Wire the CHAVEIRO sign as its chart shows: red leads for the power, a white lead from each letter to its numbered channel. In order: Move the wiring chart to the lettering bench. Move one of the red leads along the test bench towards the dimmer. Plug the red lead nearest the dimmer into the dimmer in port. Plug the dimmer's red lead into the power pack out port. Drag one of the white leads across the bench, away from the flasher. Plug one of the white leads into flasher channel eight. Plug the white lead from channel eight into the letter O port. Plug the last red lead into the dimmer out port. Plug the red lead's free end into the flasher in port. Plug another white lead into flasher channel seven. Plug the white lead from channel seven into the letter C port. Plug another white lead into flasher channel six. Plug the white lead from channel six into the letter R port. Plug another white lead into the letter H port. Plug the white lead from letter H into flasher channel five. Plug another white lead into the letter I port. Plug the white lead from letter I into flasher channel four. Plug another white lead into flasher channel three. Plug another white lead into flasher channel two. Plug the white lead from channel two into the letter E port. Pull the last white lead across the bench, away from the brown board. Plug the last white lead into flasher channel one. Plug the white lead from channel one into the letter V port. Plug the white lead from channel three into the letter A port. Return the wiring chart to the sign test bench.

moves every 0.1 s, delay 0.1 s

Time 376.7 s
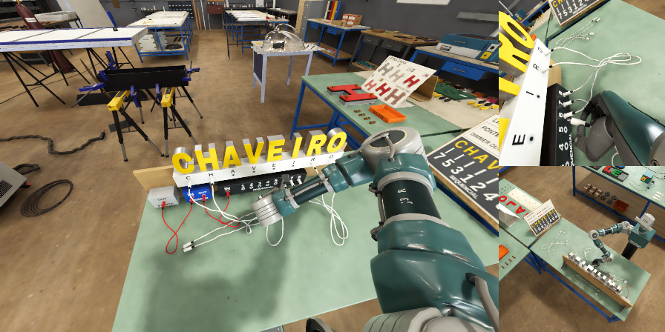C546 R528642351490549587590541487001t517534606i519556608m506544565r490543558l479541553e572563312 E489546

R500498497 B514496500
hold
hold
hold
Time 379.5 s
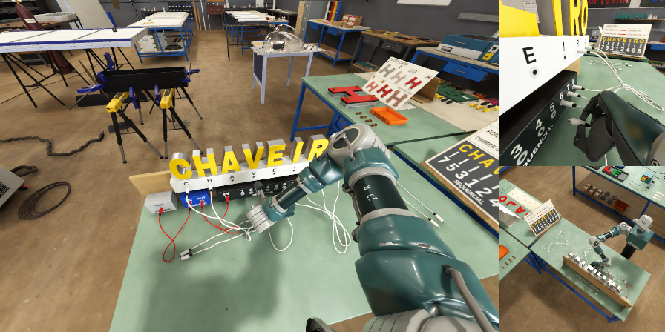C545 R529658349502580560597485517001t518535606i519556608m506545563r490542556l478541551e557565321 E489546

R498497505499501500500m500499501l501500501
R496497509497502500500t501504498
R496497512497503499500
R496497513498503499500
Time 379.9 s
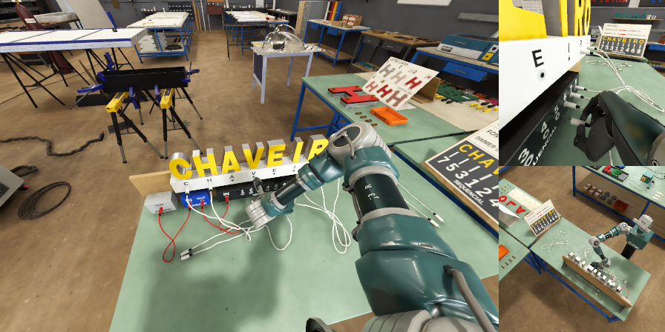C545 R529657352503582558598485516001t517534607i518556608m506544564r490542557l479541552e557564321 E489546

R497498508
R499499502499500500500
hold
hold
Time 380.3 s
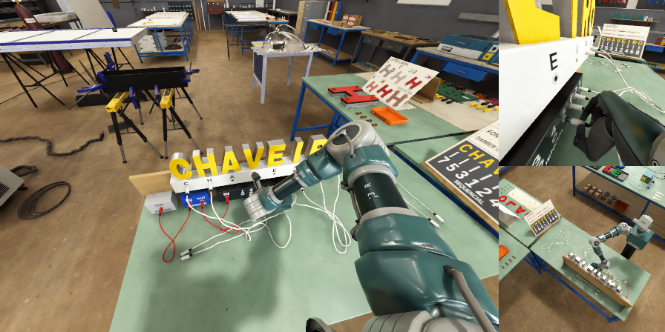C545 R528657355505583556598485514001t518534606i518556608m506544564r490542558l479541552e556563322 E489546

R498500501
R498500504
R498500505
R498499504
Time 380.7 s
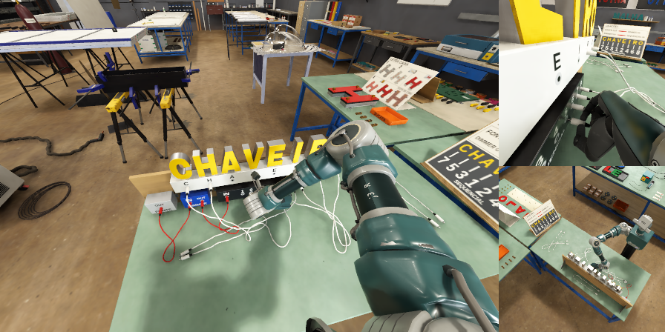C545 R528657357505583556598485514001t518534606i518556608m506544564r490542558l479541552e555563322 E489546

hold
hold
Rt501505498i501495497
Rt501504498
Rt501506497i501493496
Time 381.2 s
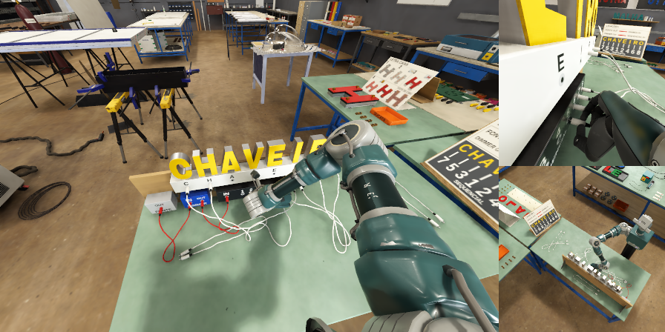C545 R528657357505583556598485514001t517535606i518556608m506544564r490542558l479541552e555563322 E489546

R498499500499503500500t501512494i502489493m500500501
R497498501497505499500t502518490i503484489
R497498502497503499500t503521487i504480486m500501500r500500499
R497499503t503522486i504479485m500501499l500500499
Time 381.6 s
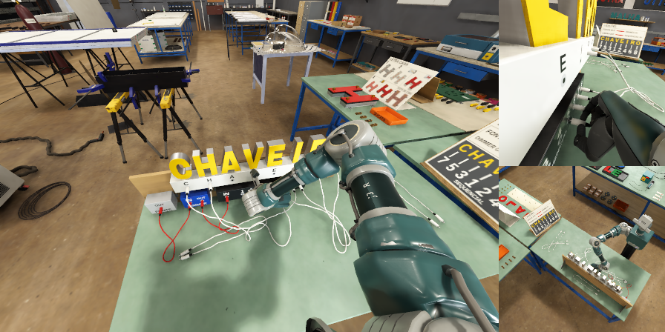C545 R527657358507584554598485510000t517535606i519556608m506544565r490542558l479541552e554563322 E489546

R497499504i504479484m500501498
R497499505r499501499
R497499505t504521486
hold
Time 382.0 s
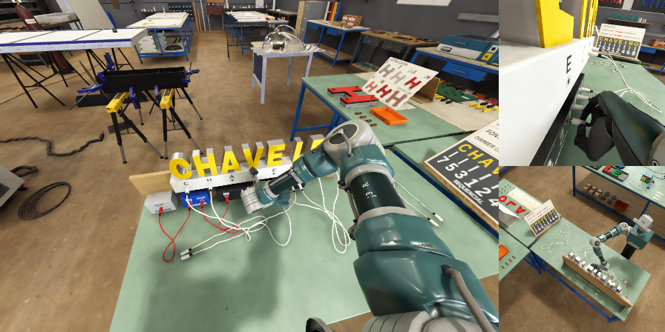C545 R527657359508585552598485510000t517536606i519556609m506545563r490543557l478541551e554563323 E489546

hold
R497499505
R497499506
R497499507
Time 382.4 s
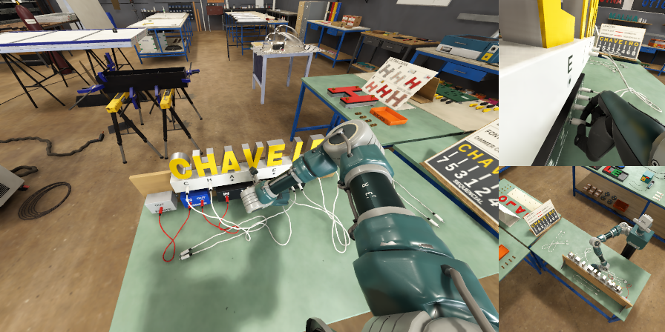C545 R527657359508585552598485510000t516536606i518557609m506545563r489543556l478541551e553563323 E489546

R496499509
R496499510
R496499510
hold
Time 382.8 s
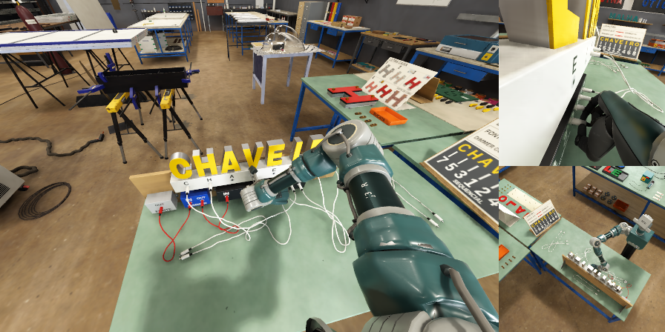C545 R527657361508585552598485510000t516536606i518557609m506545563r489543556l478541551e553563323 E489546

hold
R497498504
R498498502
R499499500
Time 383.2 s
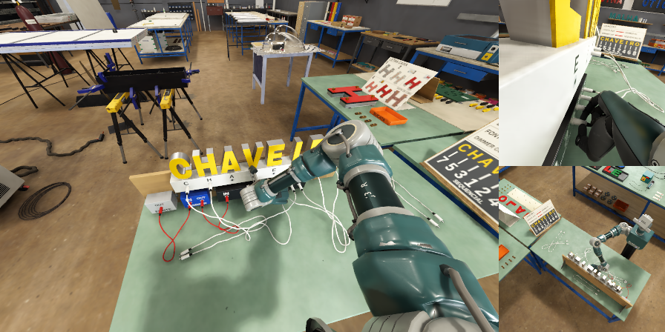C545 R527657361508585552598485510000t515536606i518557609m506545563r489543556l478541551e553563323 E489546

R499499499t504516491i504483489
R499499499t501506498i501494497
Rt500499500i500501500
Rt500498500
R499500499t500497500i500502500
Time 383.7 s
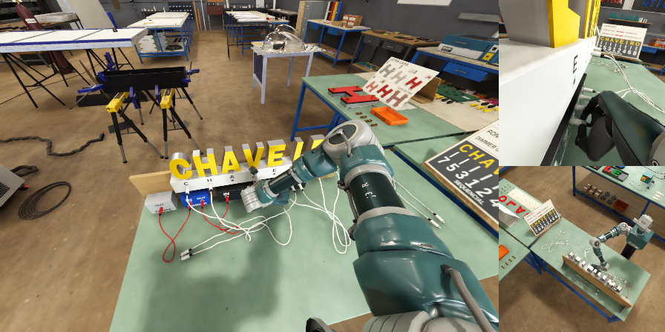C545 R527657360508585553598485510000t515536606i518557609m506545563r489543556l478541551e553563323 E489546

Rt500497501i500502500
Rt500495500i499507499m500499502r500499501l500499501
Rt501495501i499508499m500499505r500500503l501498503
Rt502497500i499506499m500500506r500499504l501498505
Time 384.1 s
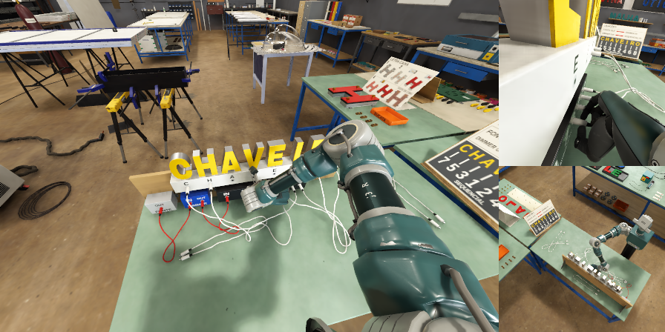C545 R527657360508585553598485510006t515532606i518561609m506545563r489543557l478541551e554563322 E489546

Rm500500506r500499503l500499503
Ri500501500m500500506r501497504l500500502
Rm500499505r500498504l500500502
R500499498r500499505
